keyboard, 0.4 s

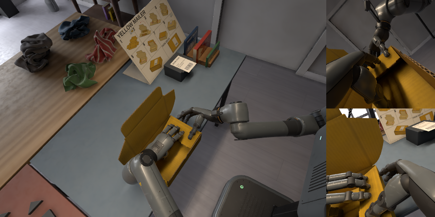R 24 732 382, -68 62 -40, -39 16 91, 85, tips 19 -6 124, 28 99 125, 6 93 124, -16 90 121. L -36 750 315, 23 88 41, -56 46 -69, 96, tips 16 19 119, 30 -110 121, 6 -111 123, -18 -111 119. Base. Camera 794, -8 83 55, 100 10 0

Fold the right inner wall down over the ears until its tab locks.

R> d3 r11 w5 k11 q5 l6 z8 thumb 1 -3 -1 index 0 6 0 middle 0 9 0 ring 0 12 0 L> d1 f2 w1 k1 j1 thumb 0 -21 10 index -1 14 3 middle 0 8 1 B 0 0 0.1
